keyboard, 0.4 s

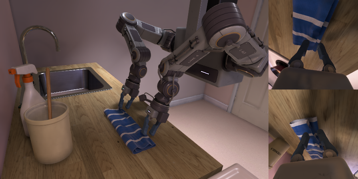R -33 397 732, -34 92 -18, 82 38 43, 22. L 67 397 537, -33 93 -18, 82 38 44, 22. Base. Camera 440, 1 39 92, 100 -3 0

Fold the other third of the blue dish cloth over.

R> d13 r38 w28 i5 l9 z25 L> d33 r38 s5 i5 l9 z25
